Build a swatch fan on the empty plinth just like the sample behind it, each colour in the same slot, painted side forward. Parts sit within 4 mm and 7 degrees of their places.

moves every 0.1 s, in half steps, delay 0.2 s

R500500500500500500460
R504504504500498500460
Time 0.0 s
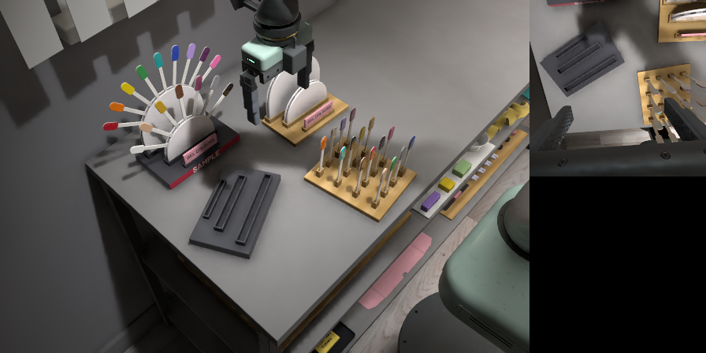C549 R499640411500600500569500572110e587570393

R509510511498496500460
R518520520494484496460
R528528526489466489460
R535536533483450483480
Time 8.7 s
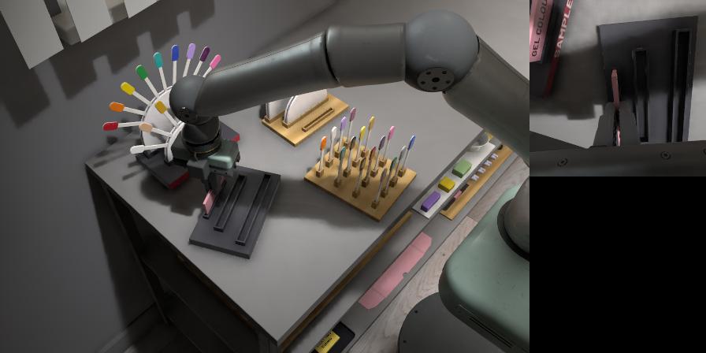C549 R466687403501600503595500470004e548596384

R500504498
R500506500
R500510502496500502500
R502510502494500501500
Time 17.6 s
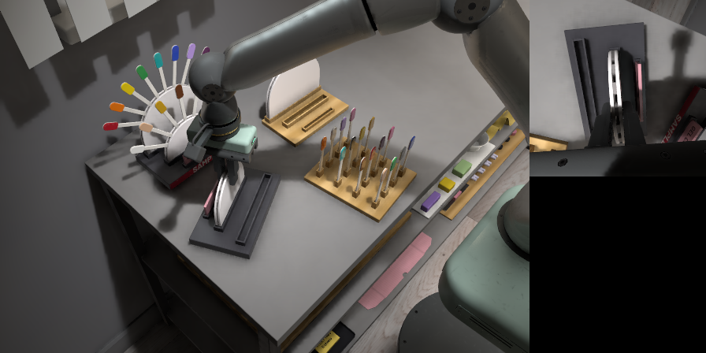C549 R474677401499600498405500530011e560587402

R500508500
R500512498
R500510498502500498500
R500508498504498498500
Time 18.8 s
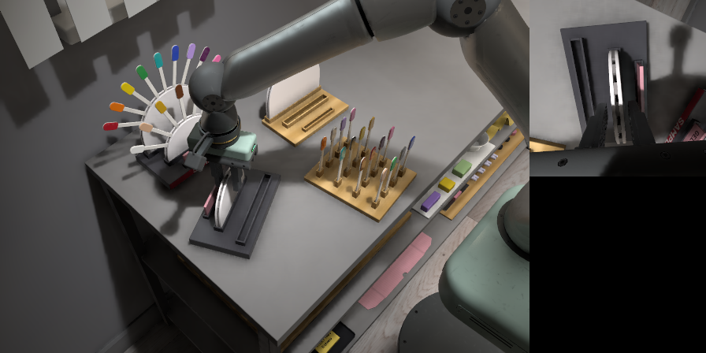C549 R474680400500600500405500530024e558588401

hold
hold
hold
hold
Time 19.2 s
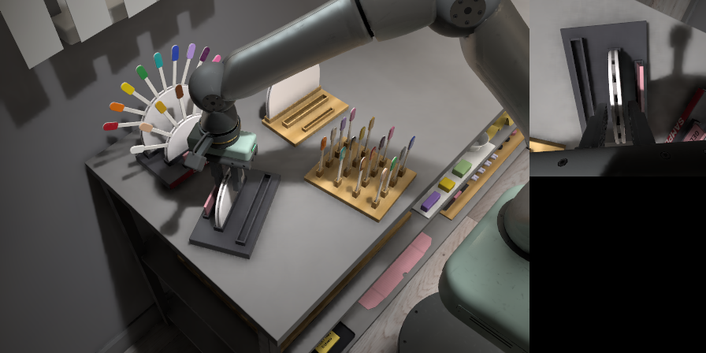C549 R474680400500600500404500530024e558588401

hold
hold
hold
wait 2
R502488500
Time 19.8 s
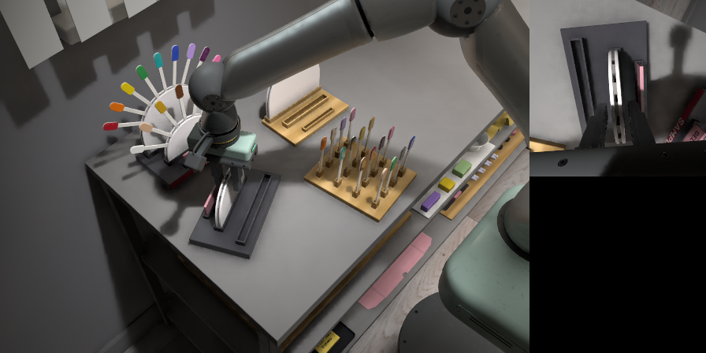C549 R474680400500600500405500530024e558588401

R504472504
R508454525499502506500
R514442549499504514500
R520436572500506528500
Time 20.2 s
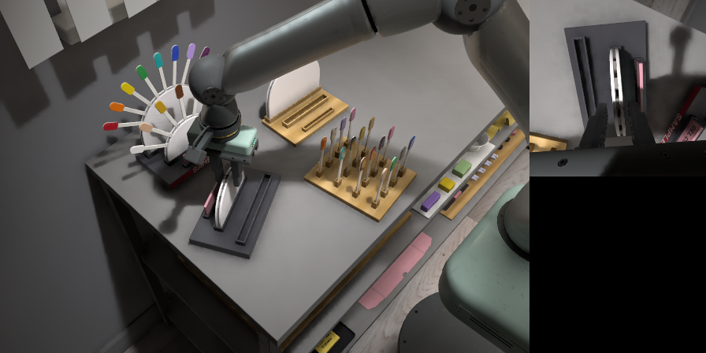C549 R475673404496600500405497531024e562586402

R525438586499508540500
R534444591500510544500
R541452586501510540500
R540462572501508530500
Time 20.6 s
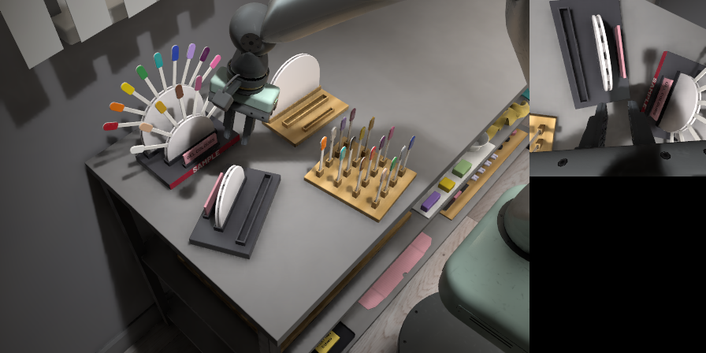C549 R481662420471596500411473536024e581574405

R535472557500504518500
R525482538499502508500
R514488523
R505494510
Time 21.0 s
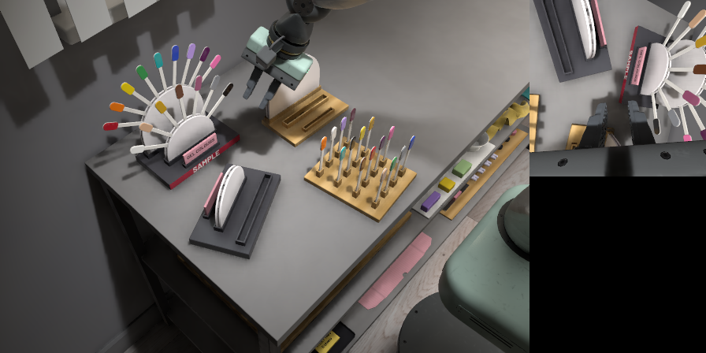C549 R489655434456590502418459539024e594569405

hold
hold
hold
R505500510
R512498527500502496500
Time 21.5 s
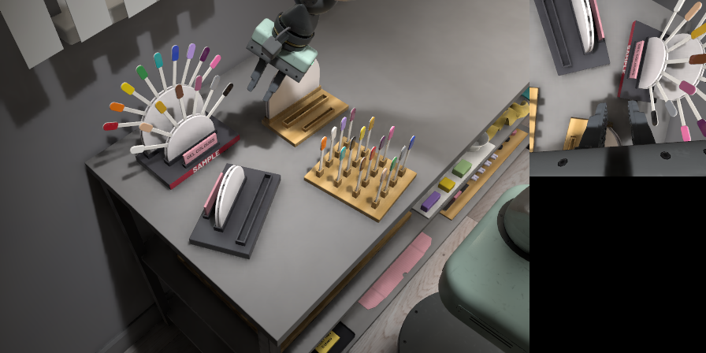C549 R489654435457590502417459539024e594569405

R522496550499510488500
R530494571498520478500
R540498592495530467500
R547502604491536461500
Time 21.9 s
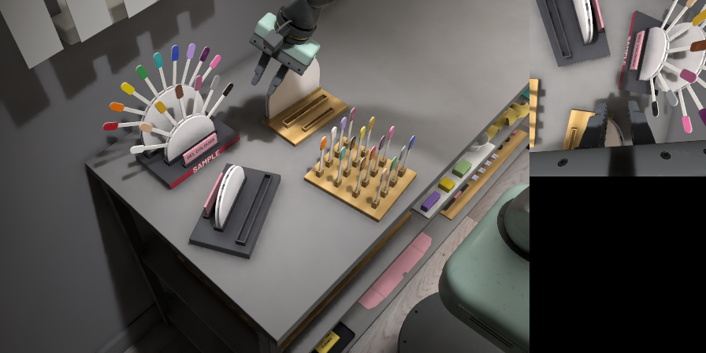C549 R492653443463593504417465544024e593570408

R547506604489536461500
R544510594489534465500
R534520575492524475500
R523528558495512488500
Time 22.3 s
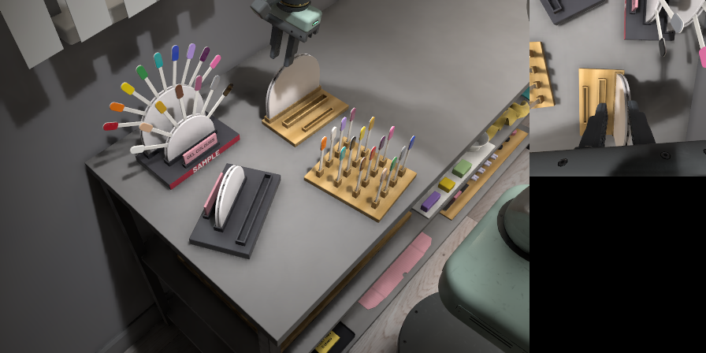C549 R502654465491600503425491566024e582578419

R511528531498504496500
R505524512
R502512500500500500500
R500504500
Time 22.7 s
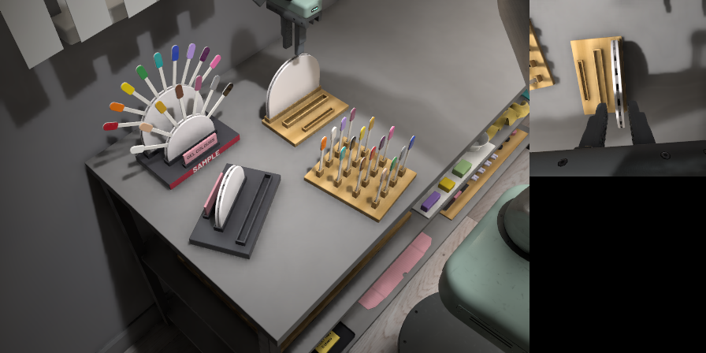C549 R507659475500600500431500572024e579582424

hold
hold
R500510500
R500524500
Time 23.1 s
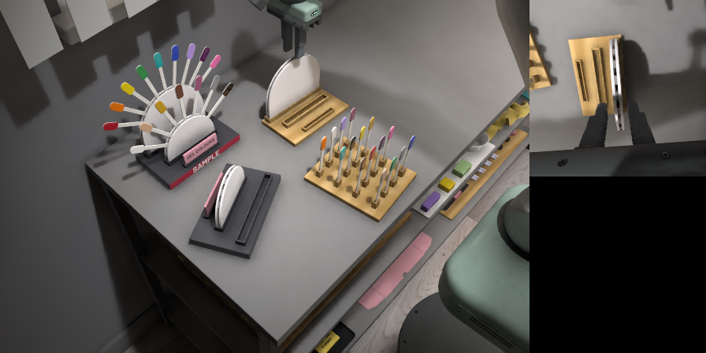C549 R507661475500600500431500572024e579582424

R500546500
R498562502
R498566502
R500560500
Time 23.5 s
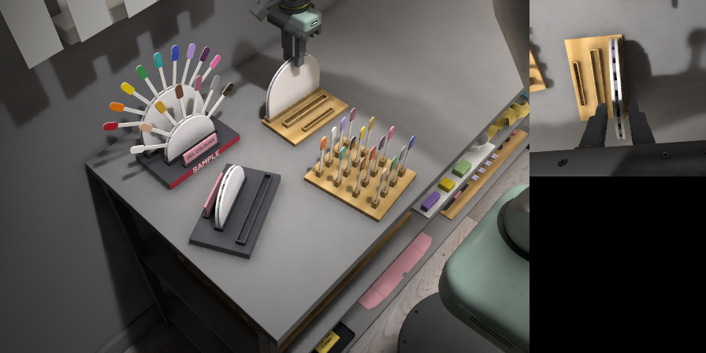C549 R506670475500600500431500573024e578584426

R500542498
R500524500
R500512500
R500504500500500500476
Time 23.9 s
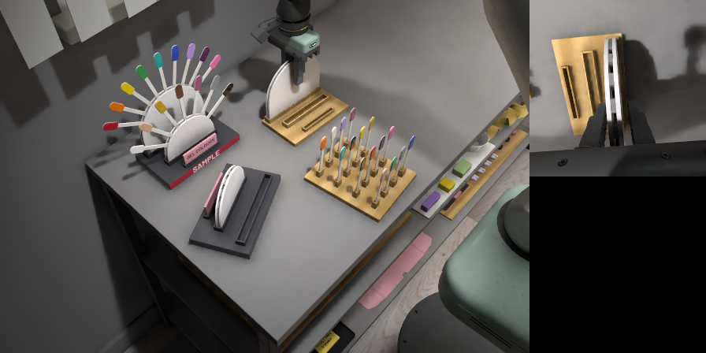C549 R506679475500600500431500572024e576586428

R500500500
hold
hold
R500498500
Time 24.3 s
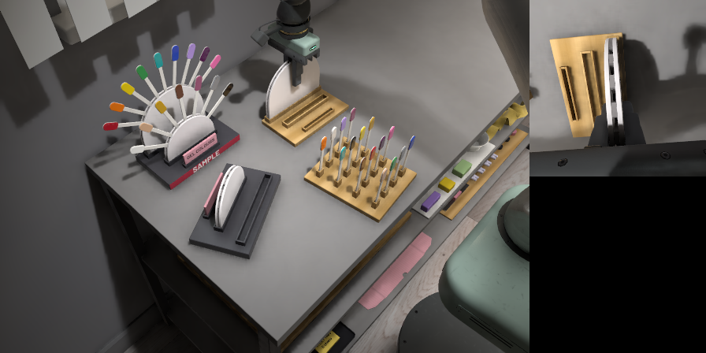C549 R506680475500600500431500572011e575587428

R500486500
R500470500502502500500
R499448490502508500500
R494432475500518500500
R488432453498540500500
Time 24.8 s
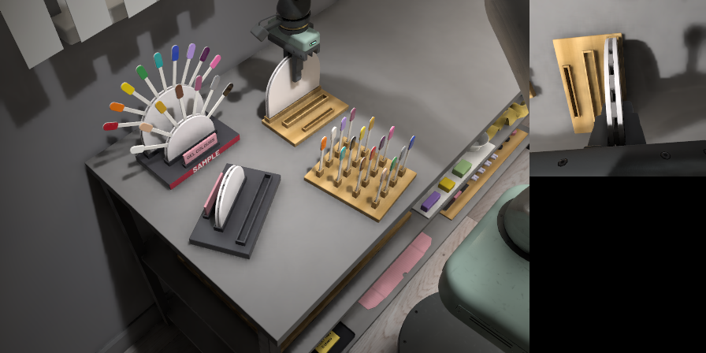C549 R506672474500600501435499576011e577585426

R484444430498564500500
R481462418500580500500
R481474418500586500500
R481486418500588500500
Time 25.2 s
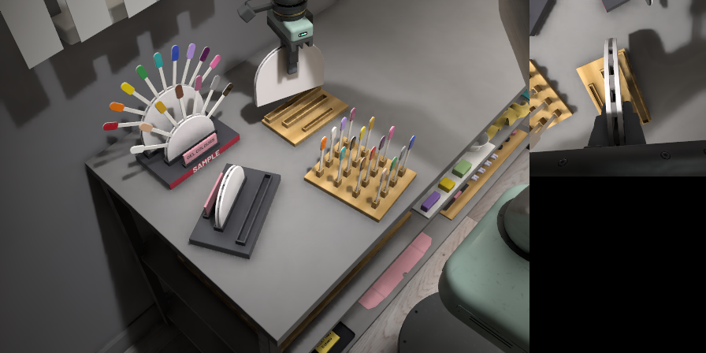C549 R503662461500600500471500596011e578579416

R481490416500588502500
R481494416500588502500
R481496416500588500500
R479500416500588500500
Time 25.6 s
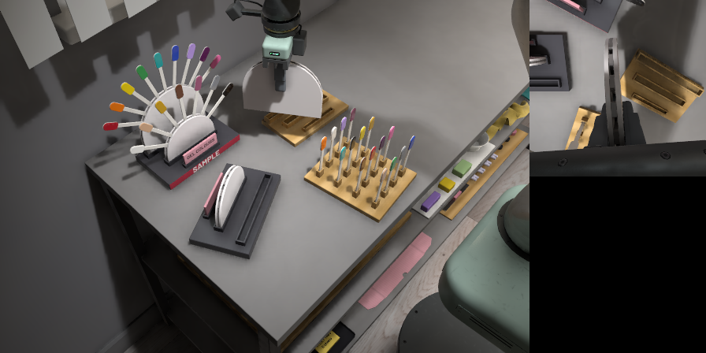C549 R499660442499600501537500593011e578576405

R479500416500588500500
R479500418500590502500
R479504418500590502500
R479508418500588500500e484502454
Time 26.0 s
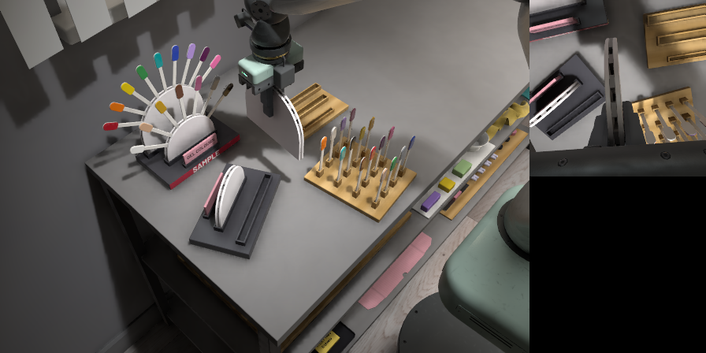C549 R494660424499600501587500549011e577575396

R475514418500586500500
R473522417500574500500
R472532421500560500500
R479540440500538500500
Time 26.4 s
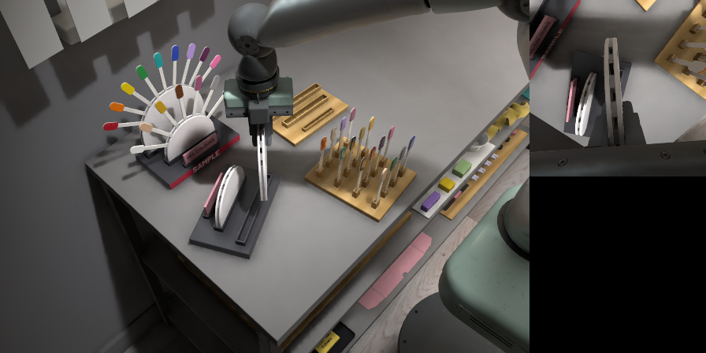C549 R489663405500600502599500489011e573576386

R487542463500518500500
R495532486
R498520496
hold
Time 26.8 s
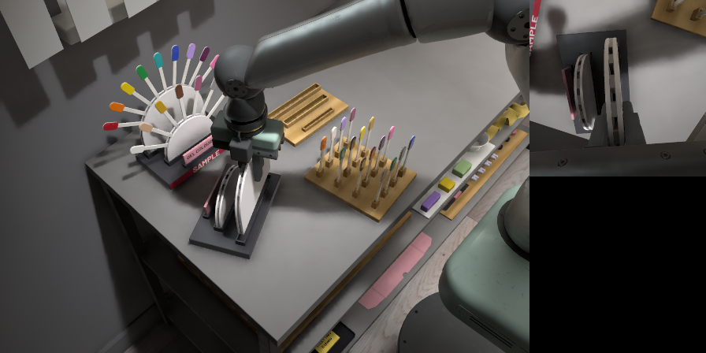C549 R486672396501600502596500471011e568579382

R500500500
R500498500500502500500
hold
hold
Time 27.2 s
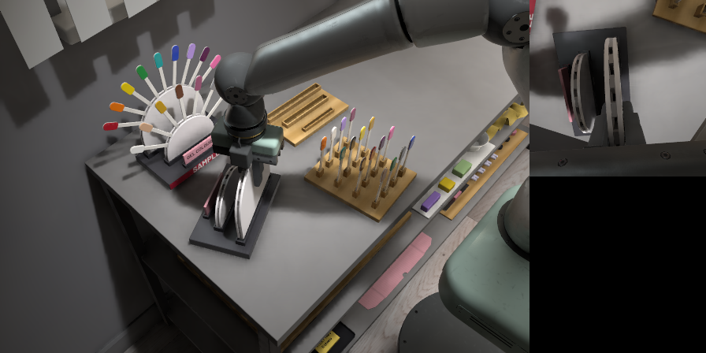C549 R486673396501600502595500470011e568579382

hold
R500500500
R500504500
R500506500
R500504498
R500502498
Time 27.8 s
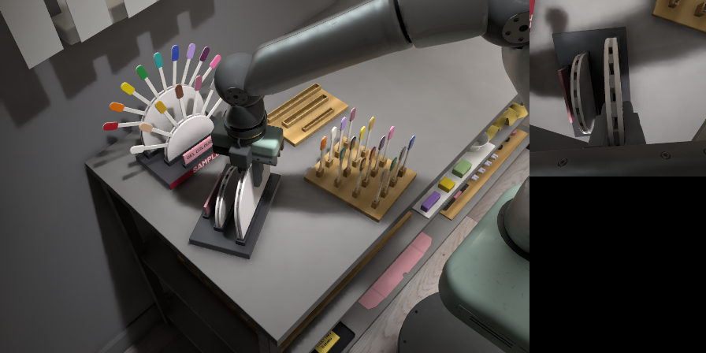C549 R486674396501600502595500470011e567579382

R500502498
R500502498
R500504498
R500506500
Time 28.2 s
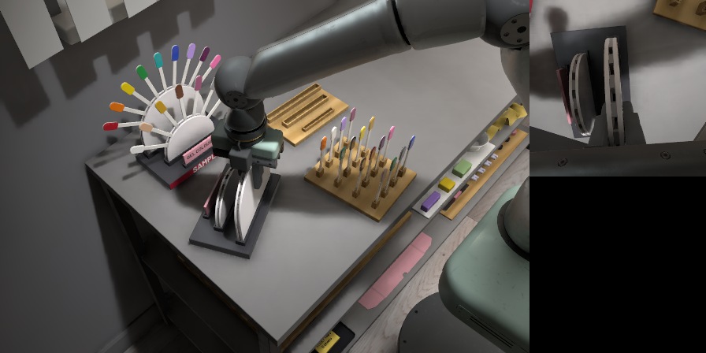C549 R486675396501600502595500470011e567580382

R500508502498500502500
R500510502496500502500
R502508502
R502504500
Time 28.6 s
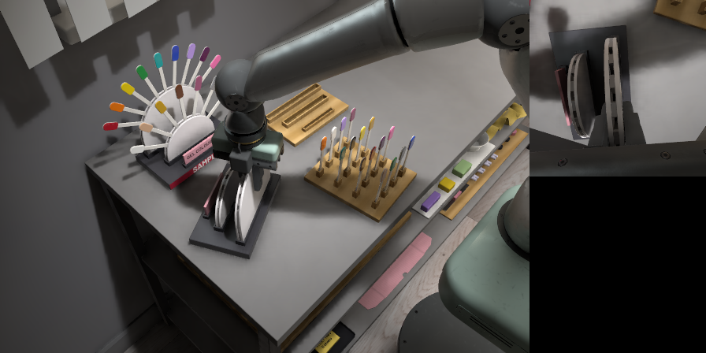C549 R486677396500600501595500470011e567580383

R500502500500500500512
hold
R500500500
hold
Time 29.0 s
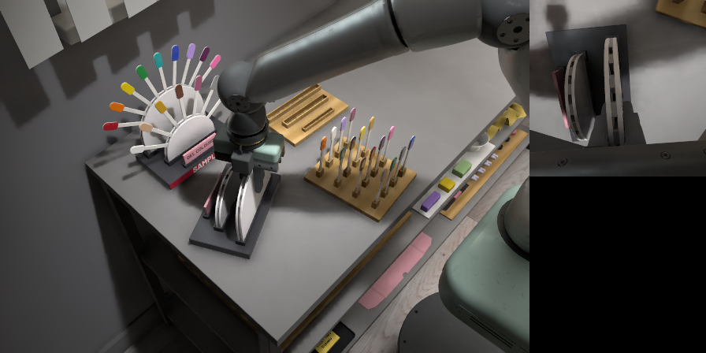C549 R486678396500600500595500470023e566580383

hold
hold
hold
hold
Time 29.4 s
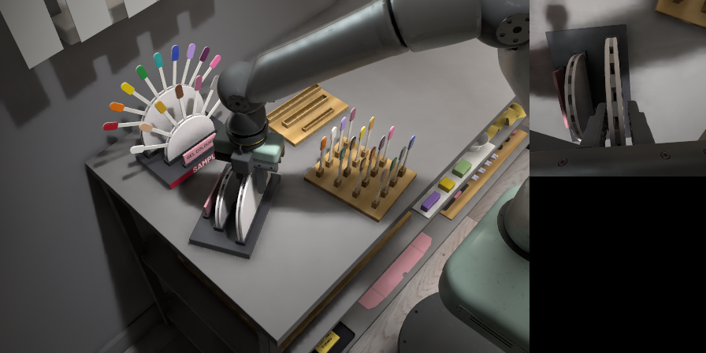C549 R486678396500600500595500470023e566580383

R500488500
R500472502
R501450506
R505432514502502500500
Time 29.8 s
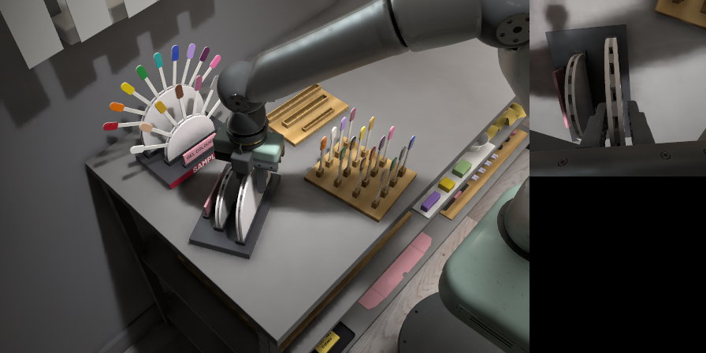C549 R486676396500600500595500470023e567579383

R511426535512508497500
R520430554521514492500
R539446563527518488500
R561460563529520486500
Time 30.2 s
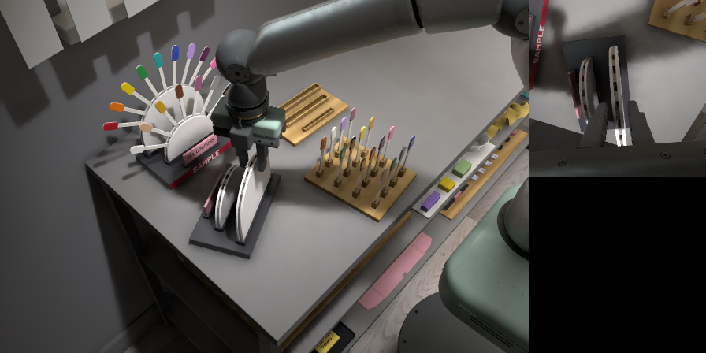C549 R488661402502600506594500466023e572576383

R586470553533522485500
R605480543536524481500
R618486532536524477500
R616496524534524477500
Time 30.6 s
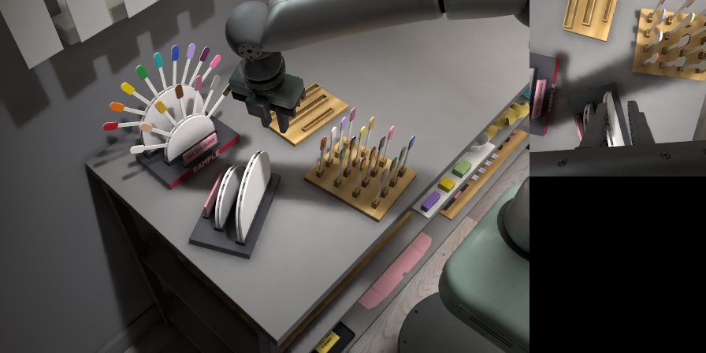C549 R506653416517594530586500449023e581572381

R607512517526518482500
R591528514517512487500
R563544509509508491500
R534552503502502496500
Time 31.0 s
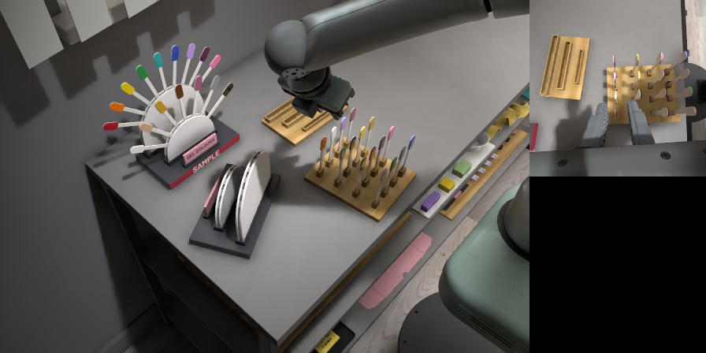C549 R529655420534583544579501438023e590568380

R514544501
R506526501
R500514500
hold
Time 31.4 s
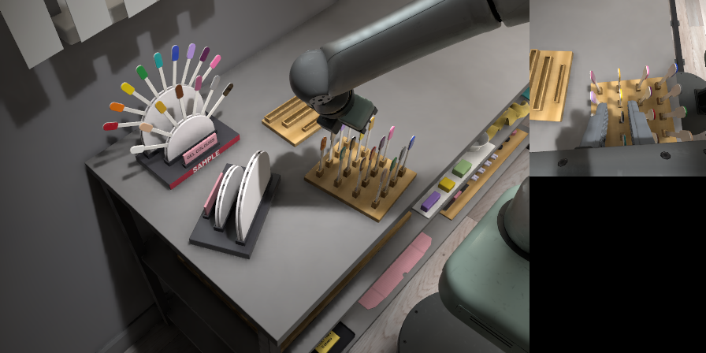C549 R534664421536582545578500437023e589569379

hold
hold
R498510498
R498522498
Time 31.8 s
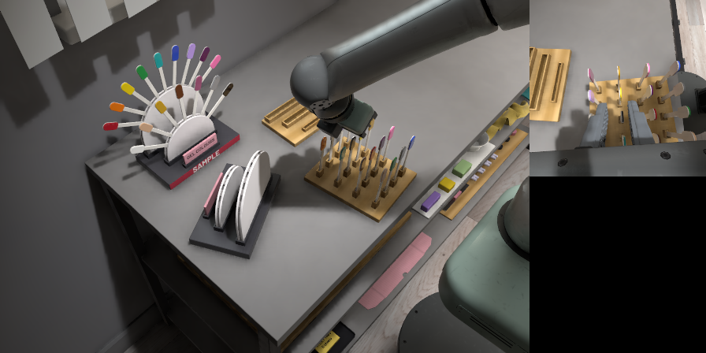C549 R534664421536582545578500437023e588569379

R498538498
R500546500
R500538500
R500524500
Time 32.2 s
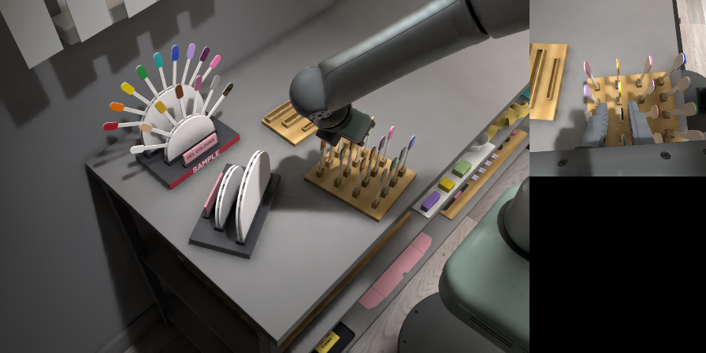C549 R534673421536582545578500437023e584570378

R500512500
R500504500500500500477
hold
hold
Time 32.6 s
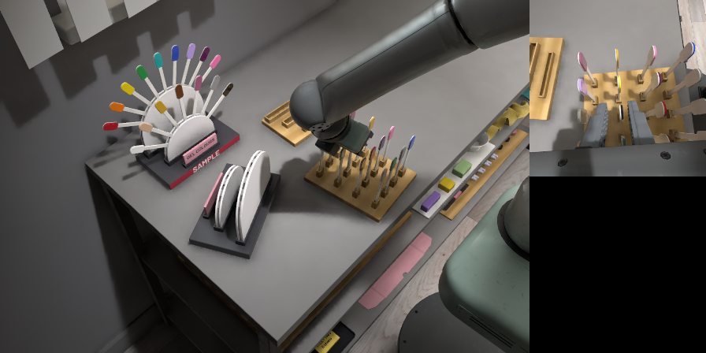C549 R534675421536582545578500437007e582571378

hold
R500498500
R500488500
R500474500
R500450500
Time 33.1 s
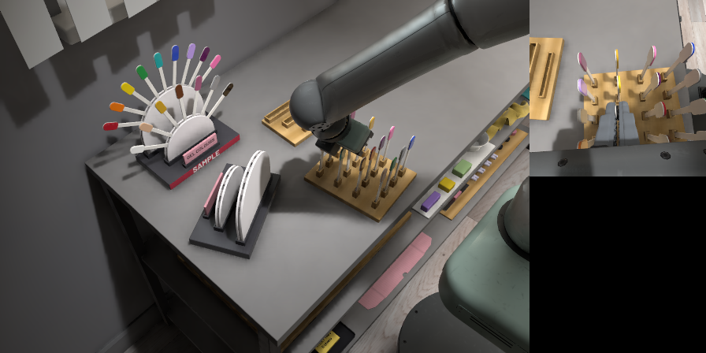C549 R534675421536582545578500437003e583571378

R498426500498498500500
R494406501496488502500
R486394501494472503500
R474392498489452507500
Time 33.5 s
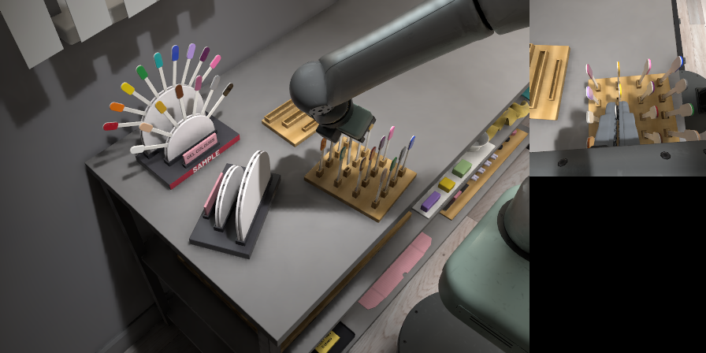C549 R533662421535583545579500439003e592567380

R460398495483436509500
R447414491479426506500
R433434488476420504500
R420462477476418500500
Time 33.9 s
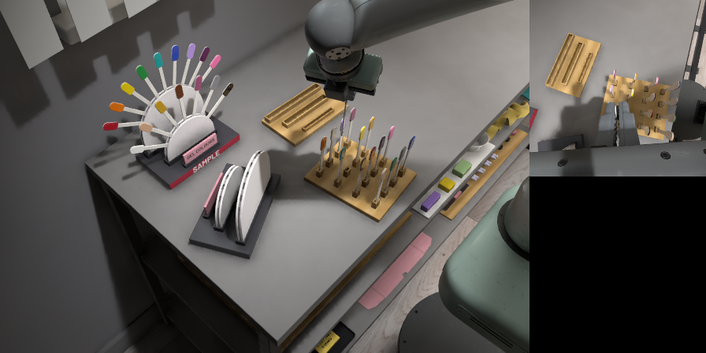C549 R526639420512589545597500475003e607564385

R414484467476418496500
R418504451477418492500
R425514441479416490500
R431520434481416486500
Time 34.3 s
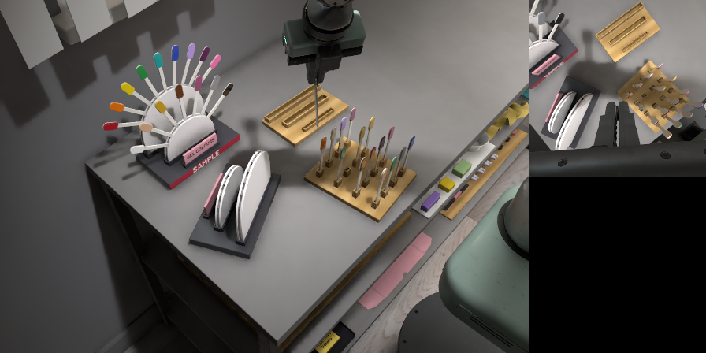C549 R507632412489596525590499543003e602565384

R438524431481418482500e429522488
R446526429484418481500
R450528428488418479500
R452530430492418477500
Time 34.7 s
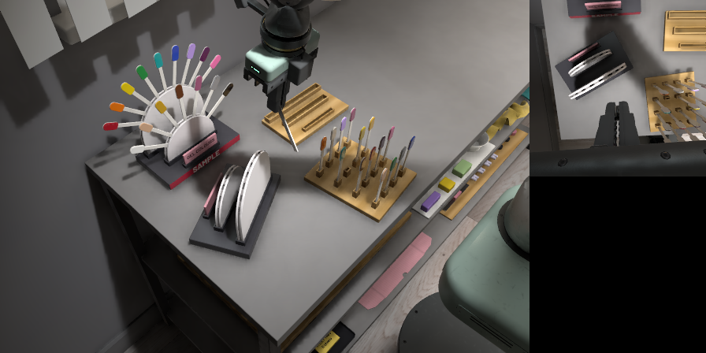C549 R493637397493600505548500588003e587569382

R452530430496418476500
R456530432500418476500
R457532434504418476500
R457534436508418477500
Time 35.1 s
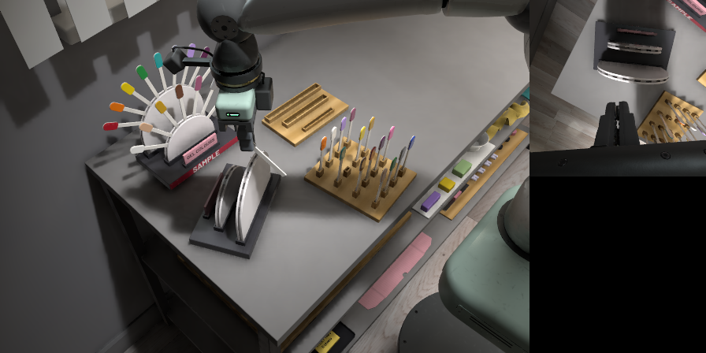C549 R484642383508600501495499600003e567580380

R455534438510418479500
R451538440514418481500
R451542442517420483500
R450552448517432487500
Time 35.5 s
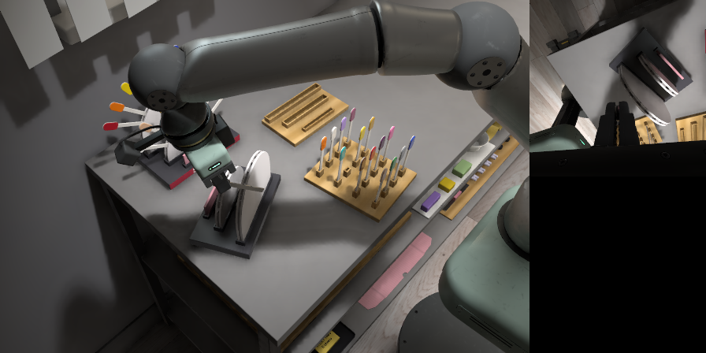C549 R473650368520596519431500573003e550596372

R451558458515444491500
R463560483510460495500
R479560508506474499500
R495548530502486500500
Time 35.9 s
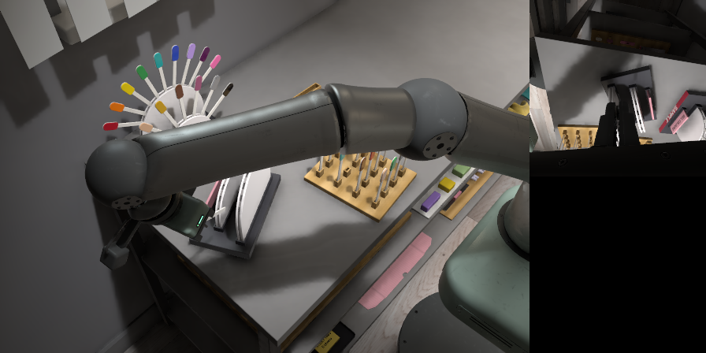C549 R463663359515591538407500537003e541611362

R507538539502494500500
R509522531
R504510518500498500500
R501504508
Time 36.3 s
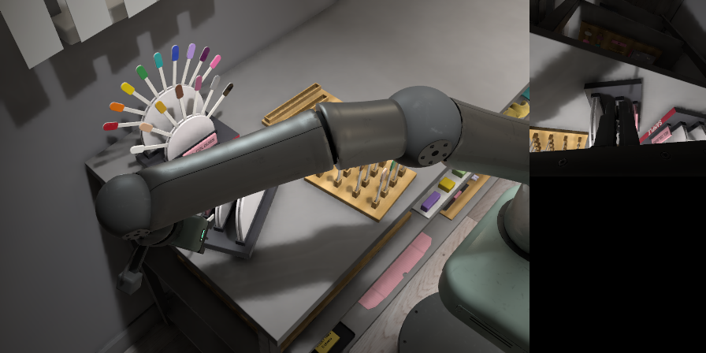C549 R463671365513591541405500530003e543607364

hold
hold
hold
hold
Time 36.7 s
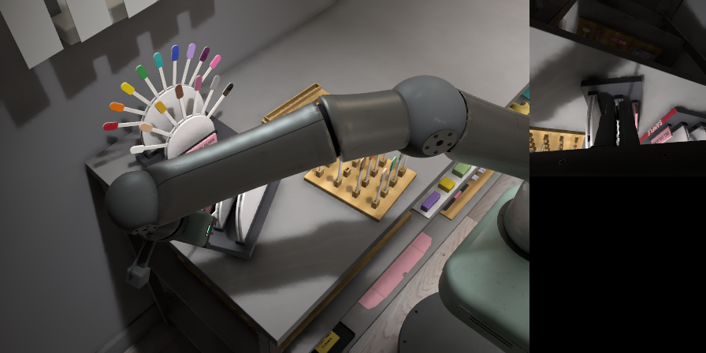C549 R464672367512591540404500530003e543607365

R502500502
R503500506e504494496
R505502508
R503506508
R501506510
R503506510
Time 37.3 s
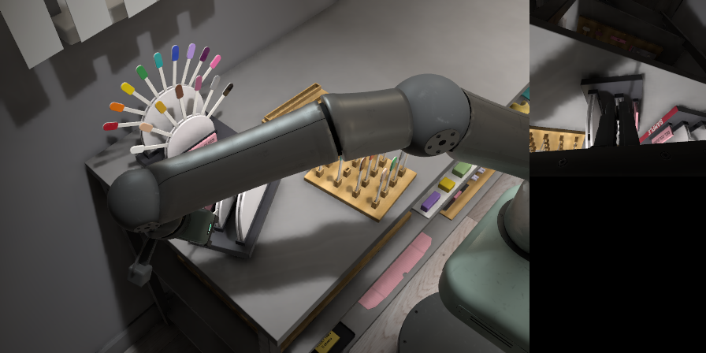C549 R464672368513591540404500530003e544605365

R505504510
R503504510
R501506508
R503506508
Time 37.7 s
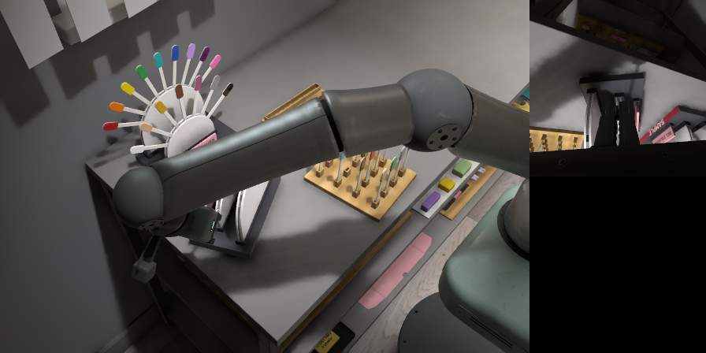C549 R465674370512591540404500530003e545604366

R503506508
R501504508
hold
R500500502500500500519
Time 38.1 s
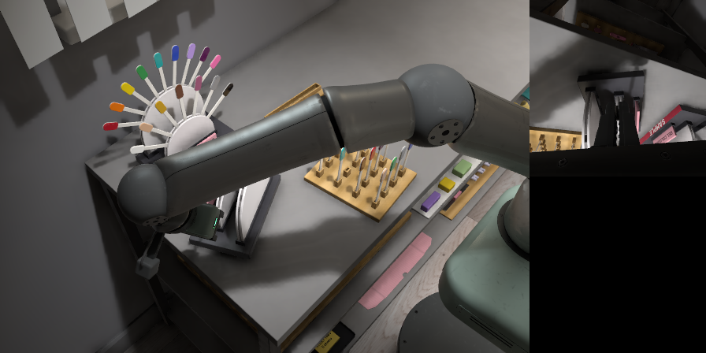C549 R466675372512591540404500530003e545604367

hold
hold
hold
hold
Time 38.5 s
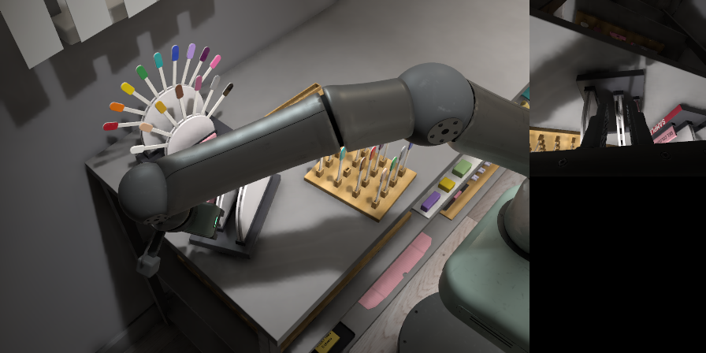C549 R465675373513591540404500530022e545604367

hold
R500490496
R501476494
R509460509
R522450530498502500500
R536444553490506503500
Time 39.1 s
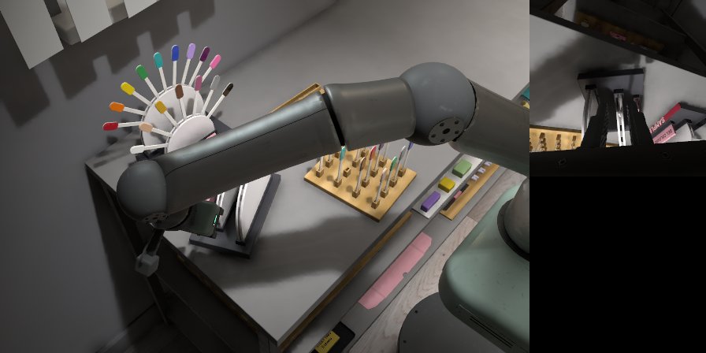C549 R466670373513591540404500530022e546602367

R548448568479508508500
R562458575467514513500
R570470572456520516500
R574480570450522520500
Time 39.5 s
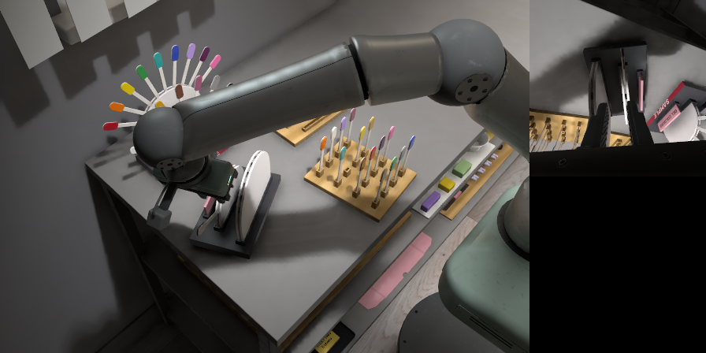C549 R476659386509596525407499536022e559585379

R579486567450522524500
R581492565454522526500
R583498563454520526500
R583502563458520527500
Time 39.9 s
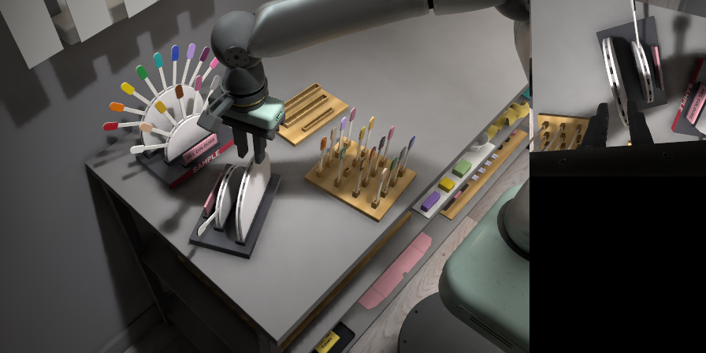C549 R491656400496600493413500549022e583571393

R583504565464518527500
R583508563474512518500
R579514563485506509500
R564524550
